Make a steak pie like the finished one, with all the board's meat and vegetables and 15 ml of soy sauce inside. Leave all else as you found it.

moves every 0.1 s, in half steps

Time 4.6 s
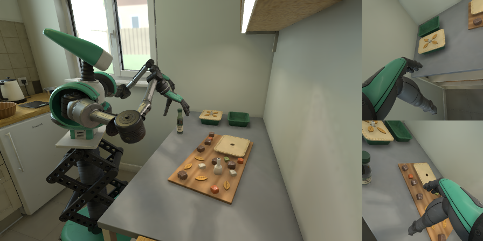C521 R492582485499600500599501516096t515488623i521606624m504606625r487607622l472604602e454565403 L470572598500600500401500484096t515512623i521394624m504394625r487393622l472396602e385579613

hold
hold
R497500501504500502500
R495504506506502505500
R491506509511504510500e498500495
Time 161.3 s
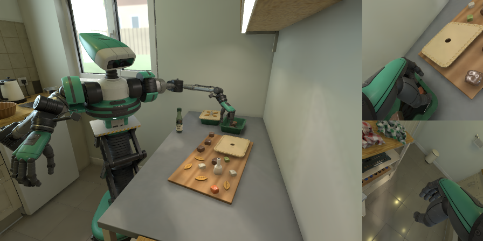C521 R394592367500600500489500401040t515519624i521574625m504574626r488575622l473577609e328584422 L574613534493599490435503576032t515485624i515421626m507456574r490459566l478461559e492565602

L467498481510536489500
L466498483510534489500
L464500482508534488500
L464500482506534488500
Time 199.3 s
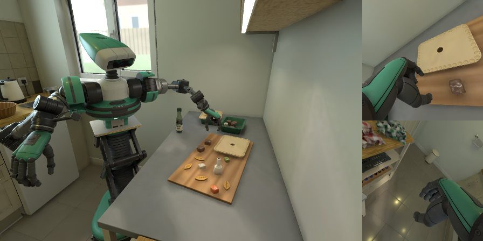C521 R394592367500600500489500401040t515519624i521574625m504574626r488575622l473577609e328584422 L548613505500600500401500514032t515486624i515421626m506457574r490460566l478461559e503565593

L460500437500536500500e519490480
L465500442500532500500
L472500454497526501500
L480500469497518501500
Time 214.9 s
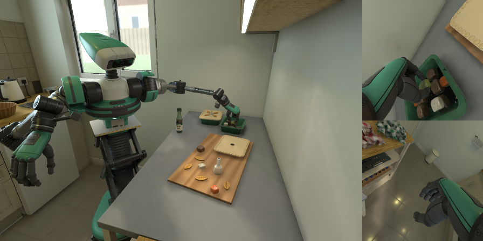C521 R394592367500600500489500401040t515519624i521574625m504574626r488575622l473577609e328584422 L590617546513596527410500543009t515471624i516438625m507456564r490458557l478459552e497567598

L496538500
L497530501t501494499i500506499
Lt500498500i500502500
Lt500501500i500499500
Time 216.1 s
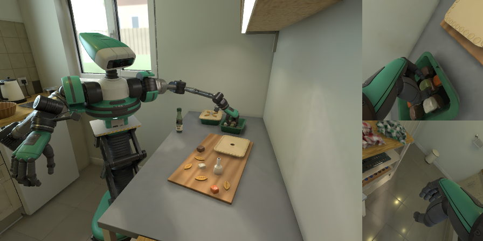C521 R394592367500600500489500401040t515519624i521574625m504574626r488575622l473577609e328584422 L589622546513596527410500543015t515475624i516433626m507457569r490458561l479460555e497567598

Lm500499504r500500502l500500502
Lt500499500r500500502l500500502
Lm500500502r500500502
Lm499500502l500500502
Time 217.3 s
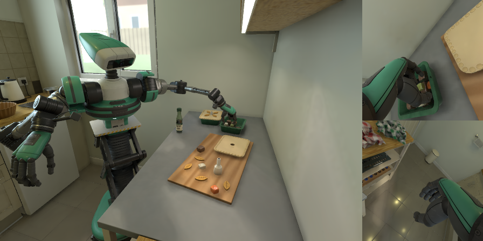C521 R394592367500600500489500401040t515519624i521574625m504574626r488575622l473577609e328584422 L578613532507597523403501524030t515484624i515422626m507456574r490459566l478460559e499567596

L437498425490468502500
L436502427492468503500
L436500427492468503500
L437500425491468500500
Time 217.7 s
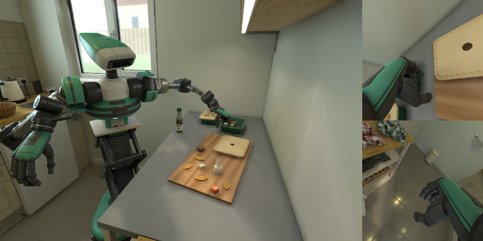C521 R394592367500600500489500401040t515519624i521574625m504574626r488575622l473577609e328584422 L564613516502598518400502500030t515484624i515422626m507456574r490459566l478460559e506563589

L437500425491466500500
L436500427491466500500
L436500427491468500500
L436500427491468500500
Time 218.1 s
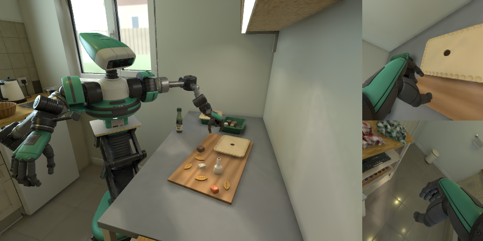C521 R394592367500600500489500401040t515519624i521574625m504574626r488575622l473577609e328584422 L550613499499599511403502476030t515484624i515422626m507456574r490459566l478460559e515555575

L436500427491468500500e534460412
L436498427492466498500e526458404
L438496428490466497500
L440500432492470498500
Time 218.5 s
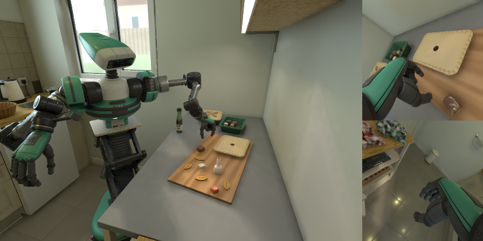C521 R394592367500600500489500401040t515519624i521574625m504574626r488575622l473577609e328584422 L536613483499600504412501453030t515484624i515422626m507456574r490459566l478460559e521548554

L446500439492472498500
L457500451494478499500
L472500468496486500500
L486500484
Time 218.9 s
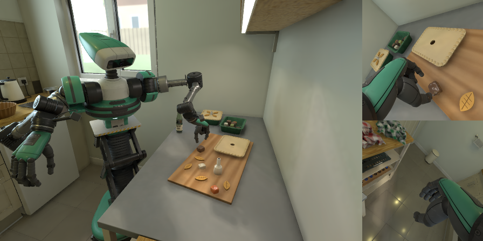C521 R394592367500600500489500401040t515519624i521574625m504574626r488575622l473577609e328584422 L528614474500600501420500441030t515484624i515422626m507456574r490459566l478460559e522546540

hold
hold
hold
L499510497500506500500e499494497
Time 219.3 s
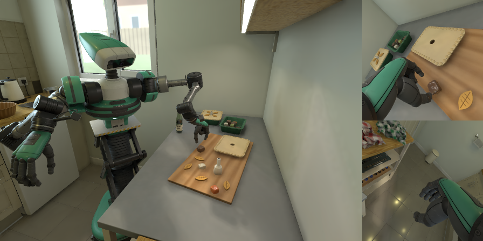C521 R394592367500600500489500401040t515519624i521574625m504574626r488575622l473577609e328584422 L528614473500600500419500441030t515484624i515422626m507456574r490459566l478460559e522546539

L498524495500512500500t500498500i500501500
L500534496500512500500t500494499i500506499m500500499r500500499
L499542497500510500500t500497500i500503500m500501500r500500501
L498540499t500495500i500505500
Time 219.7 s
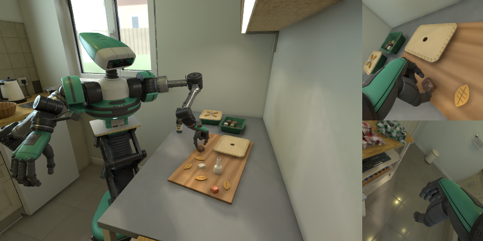C521 R394592367500600500489500401040t515519624i521574625m504574626r488575622l473577609e328584422 L527622472500600501415500448024t515480624i515426625m507457574r490460566l478460559e522547538

L500530500i500504500m500500501r500500501
L500516500t500496500
Lt500498500i500504500r500500499
Lt500494499i501507499m500500497r500500497l501500498
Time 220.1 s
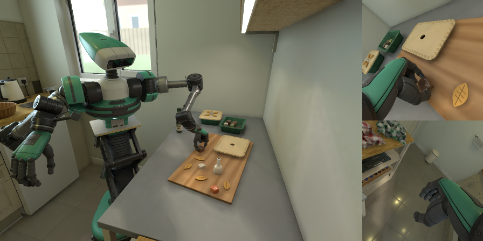C521 R394592367500600500489500401040t515519624i521574625m504574626r488575622l473577609e328584422 L527625472500600500415500448020t515478624i515429626m507456574r490460566l478460559e522549537

hold
Lt500492498i500508498m500500497r500500497l501500497
Lm500500497r500500497
Lt501493499m500500497r500500497l500500498
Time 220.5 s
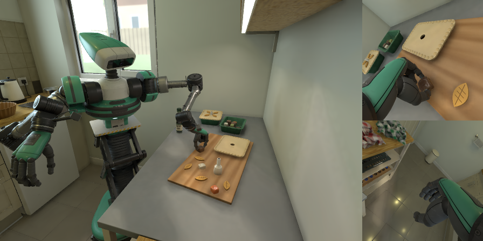C521 R394592367500600500489500401040t515519624i521574625m504574626r488575622l473577609e328584422 L527625472500600500415500448018t515477624i515431625m507456570r490460562l479460556e522549537

Li501507499m500500497r500500497l500500498
Lm500500497r500500497l500500498
hold
L500496500t500493499m500500497r500499498l500499498
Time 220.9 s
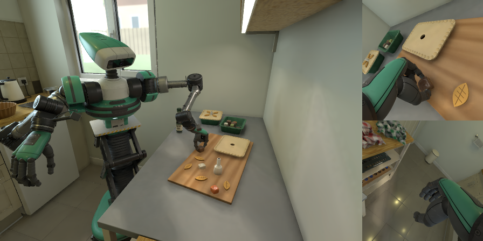C521 R394592367500600500489500401040t515519624i521574625m504574626r488575622l473577609e328584422 L527625472500600500415500448019t515477624i515431625m507456567r490460559l479460554e522549537

L502478501
L504456504
L518444514500496500500m500499499r499499499l500499499
L537446525500494500500
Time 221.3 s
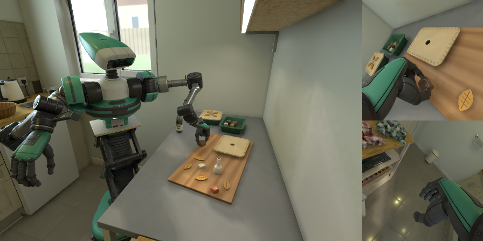C521 R394592367500600500489500401040t515519624i521574625m504574626r488575622l473577609e328584422 L530616474500600500416500446019t515477624i515431625m507456565r490458558l478459552e522547540

L560466541500490500500e500492549
L576488554500486500500e498502553
L582498559500486500500e497510555
L581500561500486500500
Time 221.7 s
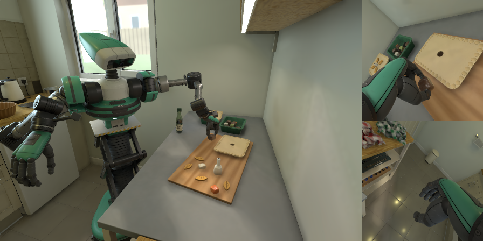C521 R394592367500600500489500401040t515519624i521574625m504574626r488575622l473577609e328584422 L547613486499600500421500439019t515477624i515431625m507455564r490458557l478459552e521547552

L580498563499486497500
L578498567501486498500
L576498568501484498500
L575500569501484498500
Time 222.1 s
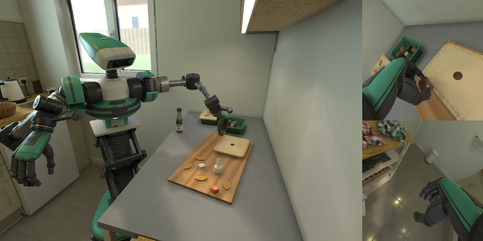C521 R394592367500600500489500401040t515519624i521574625m504574626r488575622l473577609e328584422 L564613501500600500429500430019t515477624i515431625m507455564r490458557l478459552e520551562

L571500572501486498500
L570498574501486498500
L568498575498486499500
L567500576498486499500
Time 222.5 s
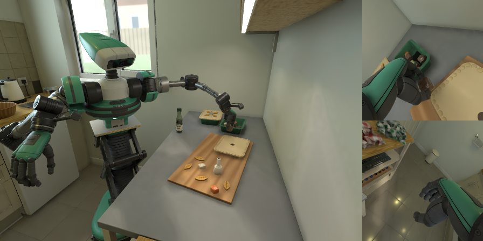C521 R394592367500600500489500401040t515519624i521574625m504574626r488575622l473577609e328584422 L579613517499600499437499423019t515477624i515431625m507455564r490458557l478459552e518553569

L563500579501486498500
L562498581501486498500
L559498582501486498500
L557498583501488498500
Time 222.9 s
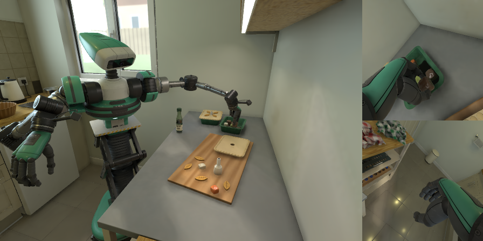C521 R394592367500600500489500401040t515519624i521574625m504574626r488575622l473577609e328584422 L592613535500600500445500416019t515477624i515431625m507455564r490458557l478459552e517555572

L556498584501488498500
L553498585501486498500
L551500582501488498500
L545500574501488498500e507494486
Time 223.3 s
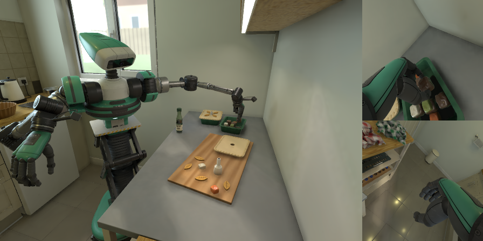C521 R394592367500600500489500401040t515519624i521574625m504574626r488575622l473577609e328584422 L604613553500600500453500412019t515477624i515431625m507455564r490458557l478459552e517555572

L536498557501490498500e508492484
L524496537501494498500e506492488
L513498518
L504498504
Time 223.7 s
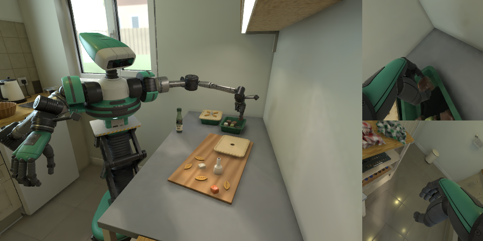C521 R394592367500600500489500401040t515519624i521574625m504574626r488575622l473577609e328584422 L608613560500600500457500410019t515477624i515431625m507455564r490458557l478459552e518554569

hold
hold
L498522499
L499544497
